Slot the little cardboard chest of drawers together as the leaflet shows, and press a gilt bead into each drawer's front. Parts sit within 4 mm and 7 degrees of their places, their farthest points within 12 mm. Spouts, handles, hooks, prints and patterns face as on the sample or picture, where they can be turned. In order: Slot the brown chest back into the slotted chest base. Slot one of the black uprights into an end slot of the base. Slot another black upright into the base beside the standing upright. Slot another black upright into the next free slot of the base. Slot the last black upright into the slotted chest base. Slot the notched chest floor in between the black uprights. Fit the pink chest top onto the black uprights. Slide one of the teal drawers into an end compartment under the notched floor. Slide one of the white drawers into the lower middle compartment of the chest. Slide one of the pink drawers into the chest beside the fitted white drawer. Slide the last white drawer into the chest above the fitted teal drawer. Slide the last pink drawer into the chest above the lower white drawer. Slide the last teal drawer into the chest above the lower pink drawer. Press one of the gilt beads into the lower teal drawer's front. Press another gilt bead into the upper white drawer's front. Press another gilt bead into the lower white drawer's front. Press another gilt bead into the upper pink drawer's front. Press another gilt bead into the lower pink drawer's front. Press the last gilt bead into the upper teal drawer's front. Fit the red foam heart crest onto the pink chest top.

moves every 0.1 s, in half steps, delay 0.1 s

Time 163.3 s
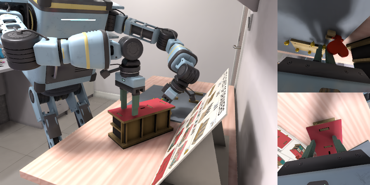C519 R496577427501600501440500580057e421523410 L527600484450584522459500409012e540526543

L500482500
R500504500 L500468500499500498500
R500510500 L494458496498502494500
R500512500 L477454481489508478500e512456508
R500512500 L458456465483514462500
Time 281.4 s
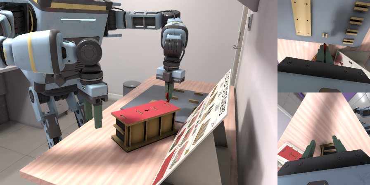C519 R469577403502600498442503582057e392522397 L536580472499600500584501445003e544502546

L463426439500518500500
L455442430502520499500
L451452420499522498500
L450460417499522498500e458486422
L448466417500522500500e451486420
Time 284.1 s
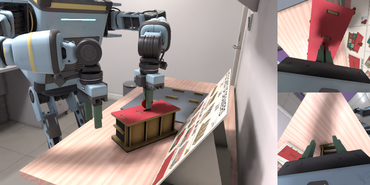C519 R469577404502600498442503582057e392522397 L511576434500600500557500418003e522504508

L499502498500500500518
hold
hold
hold
L501496502
L500484500
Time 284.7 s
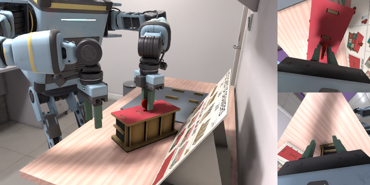C519 R469577403502600498442503582057e392522397 L511577433500600500557500418021e522505508

L502468499
L500446500
L500428500500500500519
L500420500
L500426500e497456503
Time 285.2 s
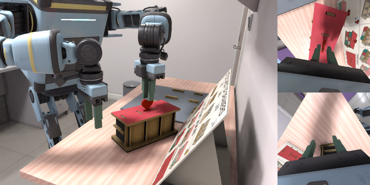C519 R469577403502600498442503582057e392522397 L511566433500600500557500418026e523499509

L500444500
L500464500
L500484500
hold
hold
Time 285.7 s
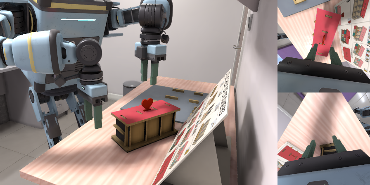C519 R469577403502600498442503582057e392522397 L511553433500600500557500418040e523492510

hold
hold
hold
hold
hold
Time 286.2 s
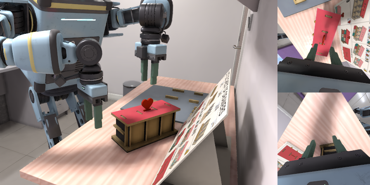C519 R469577403502600498442503582057e392522397 L511553433500600500557500418040e523492510

hold
hold
hold
hold
hold
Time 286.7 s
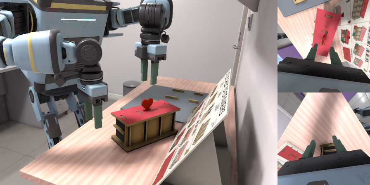C519 R469577403502600498442503582057e392522397 L511553433500600500557500418040e523492510

done
